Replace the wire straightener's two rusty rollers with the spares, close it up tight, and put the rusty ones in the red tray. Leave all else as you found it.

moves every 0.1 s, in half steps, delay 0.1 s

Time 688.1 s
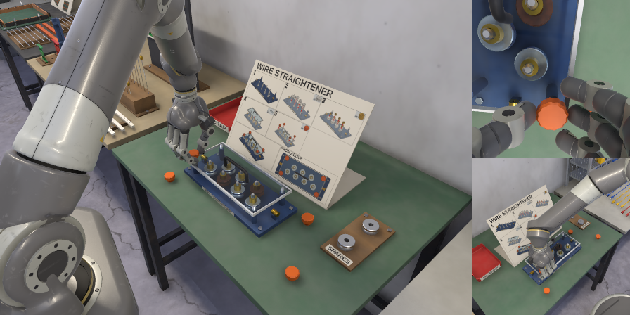C537 R460657471500600500415500447030t500473676i530518676m500527678r470517676e457526394

R500500498500612500500t500494500i500509501m500505500r500510501
R500500498500612500500t500494499i500509501m500502499r500510501
R500500500500610500500t500497500m500501500r500508502
R500500500500610500500i500504501
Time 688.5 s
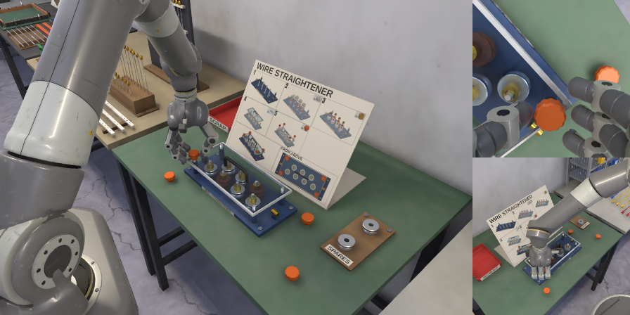C537 R460658471500600500404500529040t500467676i530527677m500531678r470527677e450525396

R502498500500610500500i500503501r500502501e459496510
R500498498500612500500t500501500r500501500
R500500500500610500500r500501500
R500500500500610500500
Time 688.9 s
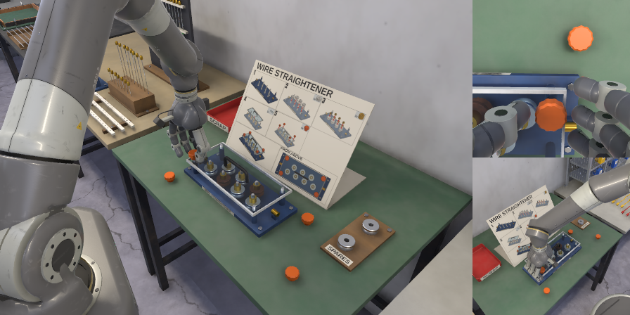C537 R460657471500600500459500591041t500467676i530530678m500531678r470530678e441525398

R500500500500612500500
R500500500500614498500
R500500498500616498500
R500500500500618500500
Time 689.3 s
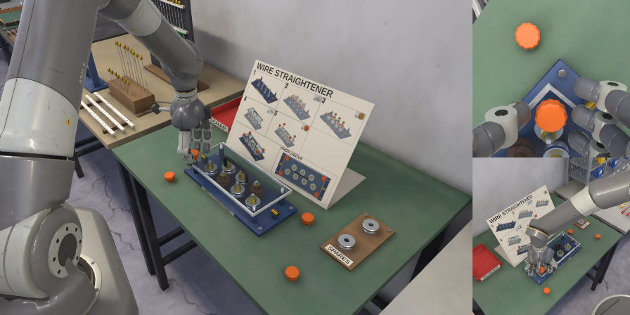C537 R460658471500600500543500590041t500467676i530531678m500531678r470530678e433525400

R500500498500618500500e453510513
R500500500500616500500
R498500500500616500500
R502500500500616498500
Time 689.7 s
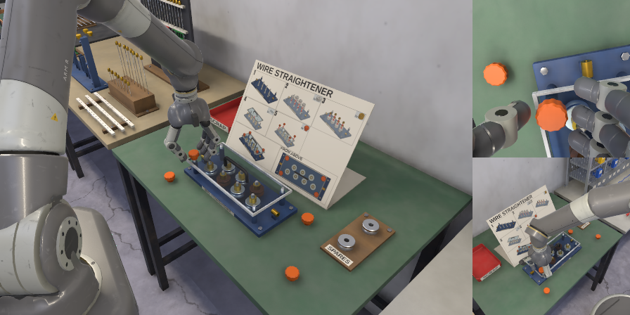C537 R460658471500600500598501522040t500467676i530531678m500531678r470530678e423528403

R502500500500616498500
R498498500502616500500
R500500498502616500500e447524511
R502500498500616500500
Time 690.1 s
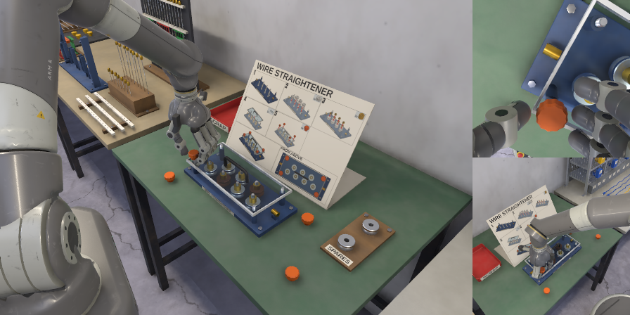C537 R460657471500600500578501437040t500467676i530531678m500531678r470530678e413532405

R500500500500616500500
R500500502500616498500
R500500500498616498500
R500500500500616500500
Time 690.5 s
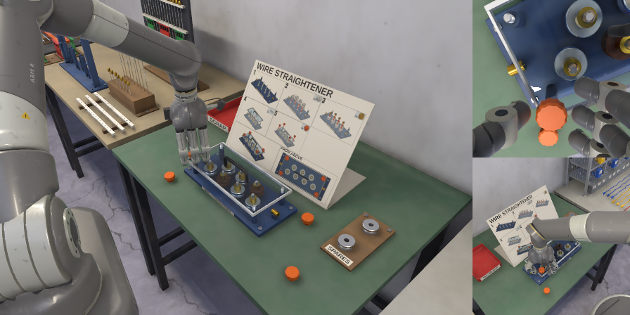C537 R460657471500600500500500400040t500467676i530531678m500531678r470530678e402539408

R500502500500616500500
R500500498500616500500
R500500500500590500500
R500500500500542500500
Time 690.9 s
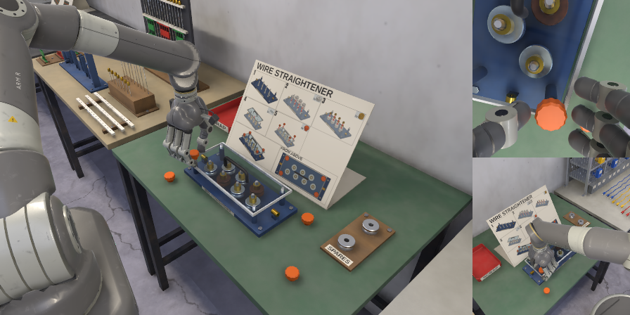C537 R460657471500600500423500436040t500467676i530531678m500531678r470530678e393548411

R502500500
hold
hold
Rt500509500i500492500m500491500r500491500
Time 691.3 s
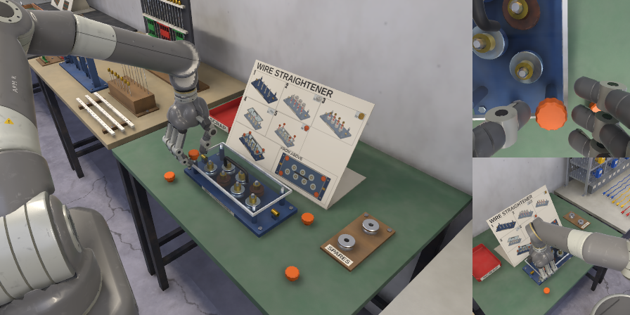C537 R460658471500600500417500444040t500467676i530531678m500531678r470530678e393549411

Rt500501500i500499500m500499500r500499500
Rt500505499i500497499m500497499r500497499
Rt500505500i500495500m500494500r500495500
Rt500505500i500495500m500495500r500495500
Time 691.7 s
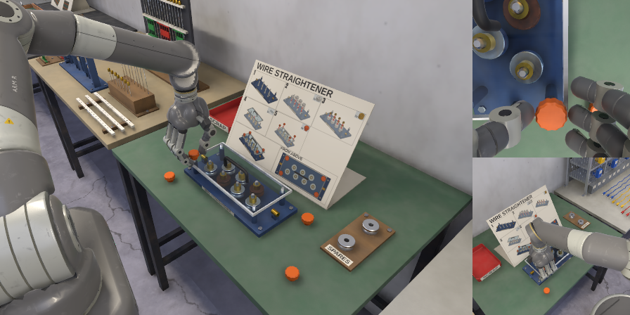C537 R460658471500600500417500444031t500472676i530526678m500526678r470526678e393549411

Rt500499500m500495500
Ri500495500m500500499r500495500
Rt500504499i500499500m500497499r500499500
Rt500509498i500498499m500495499r500498499
Rt500513496i500497498m500492498r500497498
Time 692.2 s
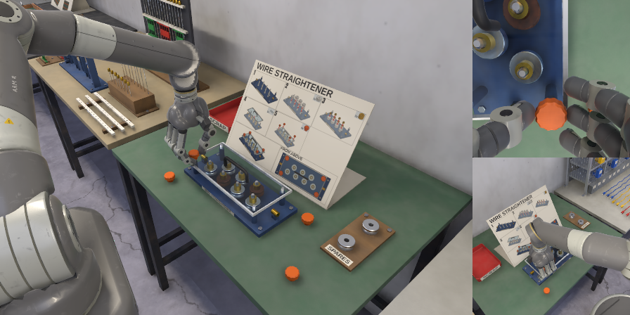C537 R460658471500600500417500444028t500473676i530521678m500525678r470520678e393549411

R500500500500480500500t500512496r500496498
R500500498500444500500i500497499m500491497
R498500498500412500500
R498500498500392500500m500490497
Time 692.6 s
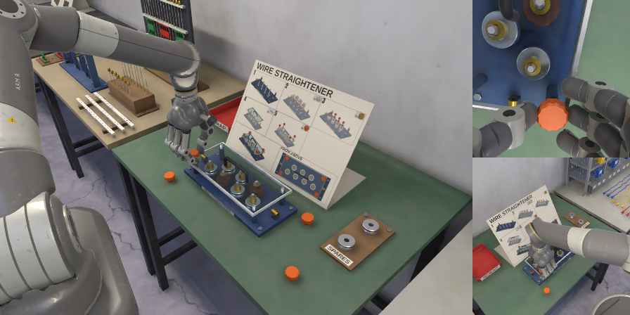C537 R460658471500600500444500417027t500475675i530518676m500525678r470517676e397544410

R500498498500384500500
R500498498500382500500
R500500498500382500500
R500500498500382500500
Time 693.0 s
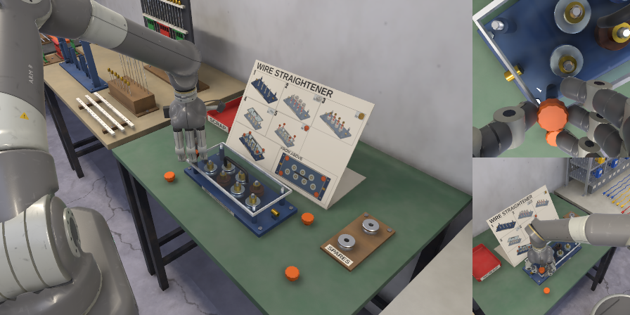C537 R460658471500600500530500405027t500475675i530517676m500525678r470517676e407535407

R502498498500382500500e543472488
R502498498500382502500
R502500498500384502500
R502500500500384500500
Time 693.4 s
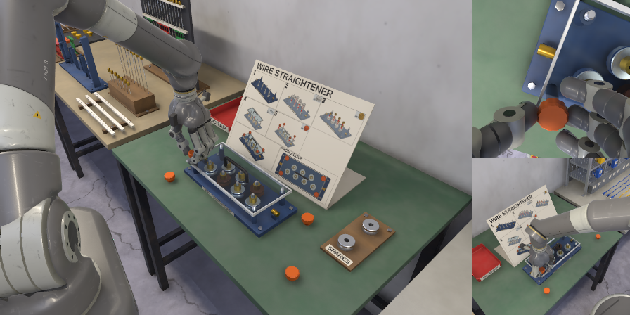C537 R460658471500600500593500464027t500475675i530517676m500525678r470517676e417530404

R502498500500384500500
R502498500500384502500
R502500500500382502500
R500500500500382500500
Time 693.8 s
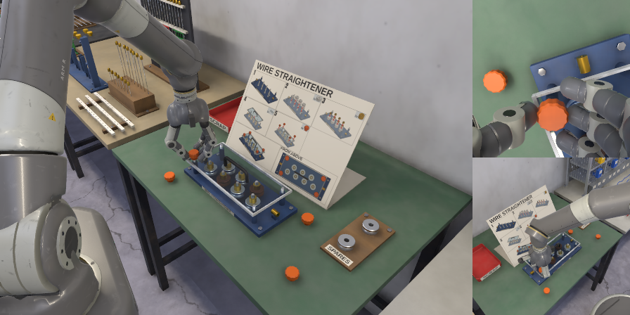C537 R460657471500600500586500551027t500475675i530517676m500525678r470517676e428526401

R500498502500384500500e537492490
R500500502500384502500
R500500502500384502500
R500500502500384502500
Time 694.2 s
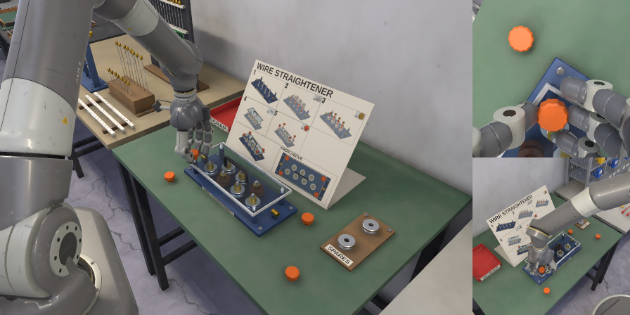C537 R461657471500600500514500599027t500475675i530517676m500525678r470517676e437524399

R498500502500384500500
R498500502500386500500
R498500502498388500500e532504495
R498500502498390500500
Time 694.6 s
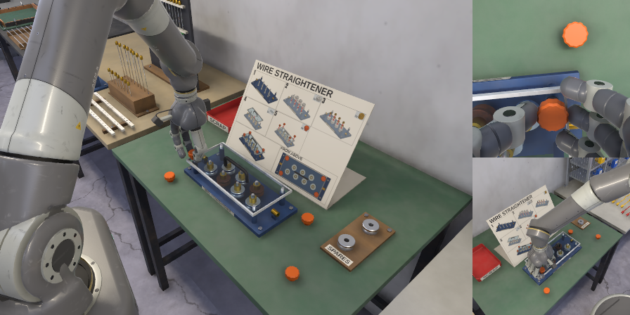C537 R461657471500600500432500574027t500475675i530517676m500525678r470517676e445524397

R496500502500390500500
R496500500500388502500
R496500500498388500500
R496500500498390500500
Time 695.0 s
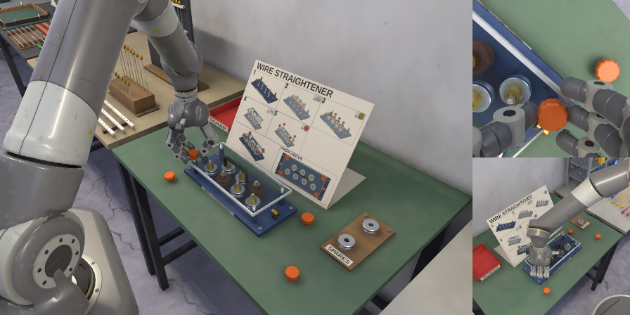C537 R461657471500600500400500497027t500475675i530517676m500525678r470517676e454525395

R496500498500390500500
R498500498500392500500e527506493
R498500498498398500500
R498498498498428500500
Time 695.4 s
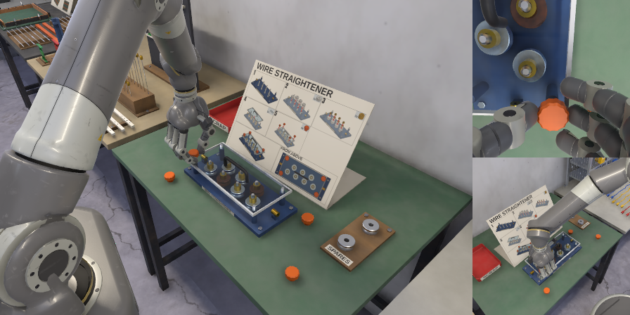C537 R461657471501600500434501425027t500476675i530517676m500526678r470517676e460527393

R498494498500464502500
R498486498500486502500
R500482498
R502484500t500508498m500488496
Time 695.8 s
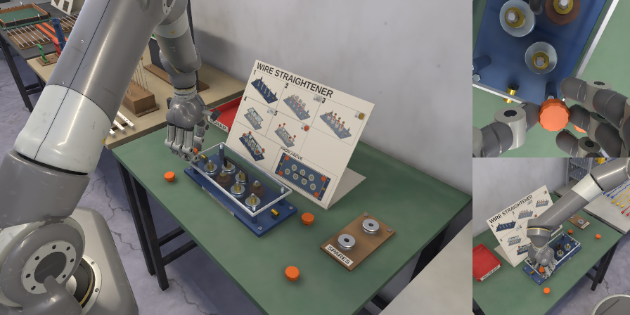C537 R460654471500600500448500414027t500477675i530517676m500527679r470517676e462526392

R500488500
R500492500
hold
hold
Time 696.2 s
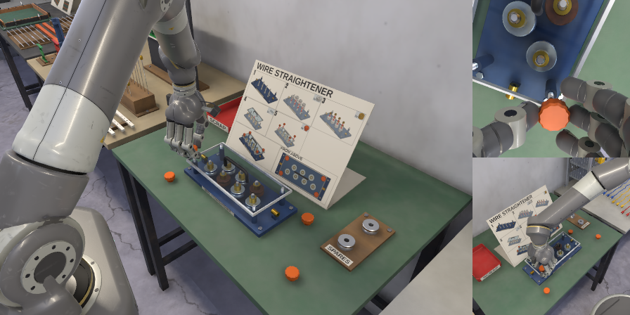C537 R460653471500600500448500415027t500476675i530517676m500527679r470517676e462526391

R508500479500538500500
R516502458500578500500
R521502446500596500500
R522502441500604500500
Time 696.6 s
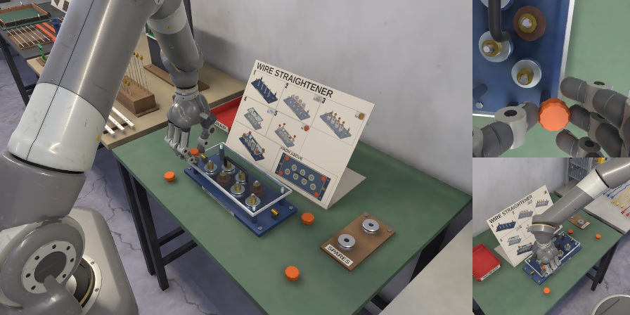C537 R463653463500600500414500448027t500476675i530517676m500527679r470517676e459521387

R522504441500608500500e468470477
R520504442500608500500
R520502442498608500500
R522502441498608500500
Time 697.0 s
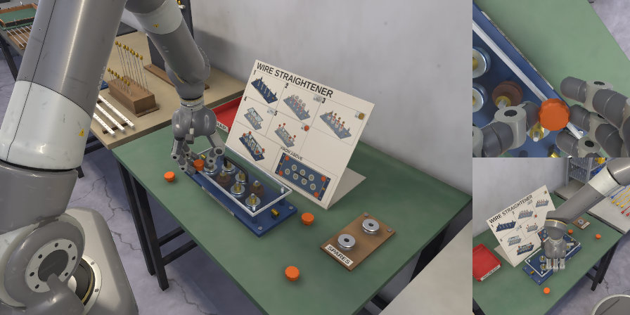C537 R468654451500600500404500529027t500477675i530517676m500527679r470517676e453515382

R522504441500606500500
R522504441498606500500
R522504441498606500500
R522504441500608500500
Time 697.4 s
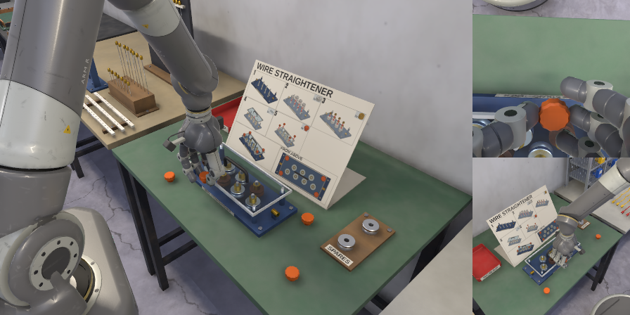C537 R473655438500600500456500590027t500477675i530517676m500527679r470517676e448511378

R520504440500608500500m500487496
R522502441498606500500e475488490
R522504441498606500500
R522504441498604500500
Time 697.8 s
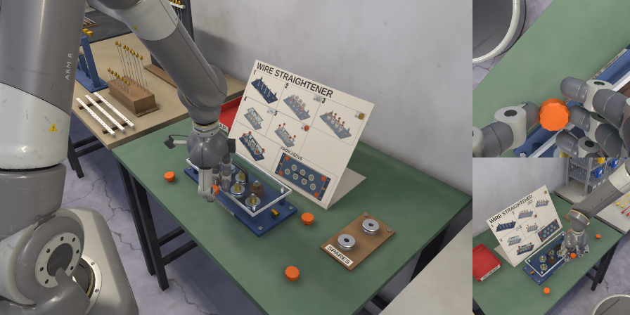C537 R478656425500600500536500593027t500476675i530517676m500527679r470517676e443508375

R524506435500606498500
R524510435500606498500
R522514441500606500500
R519518450500606500500
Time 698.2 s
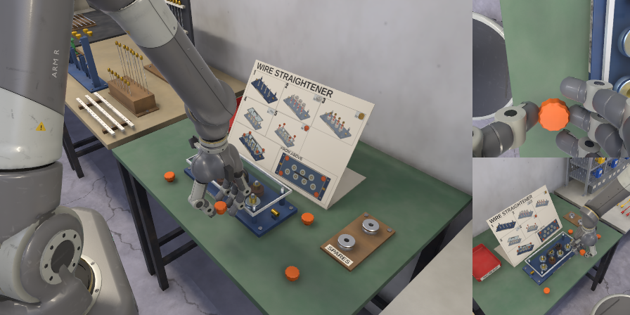C537 R483658411500600500593500537027t500476675i530517676m500527679r470517676e442507374

R514522460498606500500
R509524471498604500500
R508530483500596498500e490520541
R505536489500582498500e493526545
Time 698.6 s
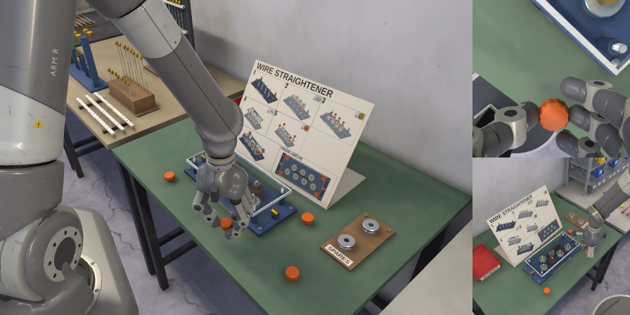C537 R486664405500600500592500461027t500476675i530517676m500527679r470517676e440510380

R502546496500548500500
R500548498
R500538498
R500522500
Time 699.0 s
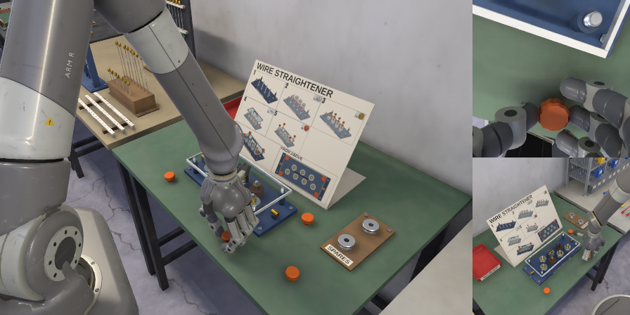C537 R486673404500600500581500442027t500476675i530517676m500527679r470517676e444516388

R500508500500500498500
R500502500
hold
hold
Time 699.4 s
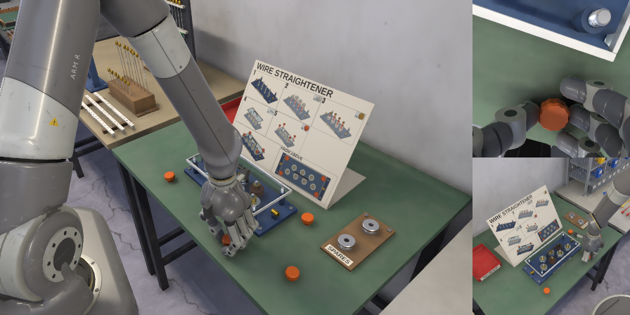C537 R486675404500600499581499442027t500476675i530517676m500527679r470517676e445517388

Rt500506499m500489497
Rt500502499m500496499
Rt500499500i500501500m500501500r500501500
Rt500498500i500502500m500502500r500502500
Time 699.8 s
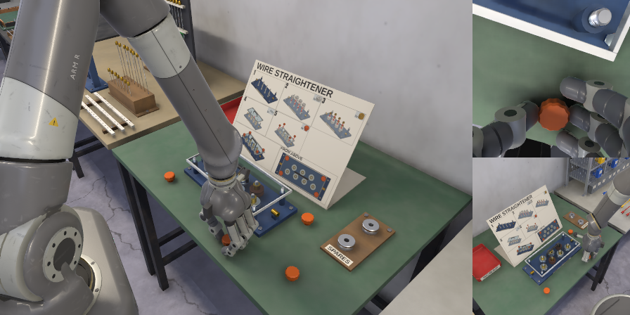C537 R486675404500600499581499442028t500475675i530517676m500527679r470517676e444517388

Rt500497500i500504500m500503500r500504500
Rt500496500i500505500m500504500r500505500
Rt500489500i500513501m500509499r500514501
Ri500513501m500505499r500513501
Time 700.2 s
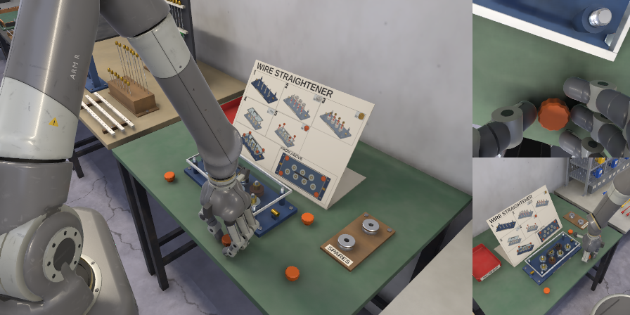C537 R486675404500600499581499442038t500471676i530523676m500532679r470523676e444517388

Ri500511501r500511501
Ri500506501r500506501
R500496500
R500480500502498500500
